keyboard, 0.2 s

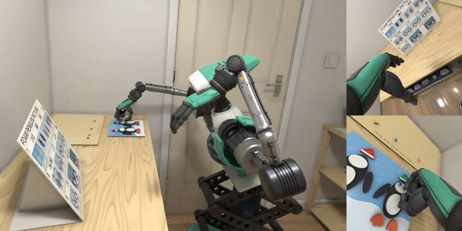R -249 543 1589, 9 100 2, -99 9 -14, 4, tips 18 33 107, 18 61 107, 7 43 74, -10 41 66, -21 39 60. L 80 289 822, -1 100 0, 99 1 13, 96, tips 15 12 123, 21 -106 124, 4 -106 125, -13 -107 122, -28 -104 102. Base. Camera 561, 2 29 96, 100 -7 0

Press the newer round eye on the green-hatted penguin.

R> a1 f1 x1
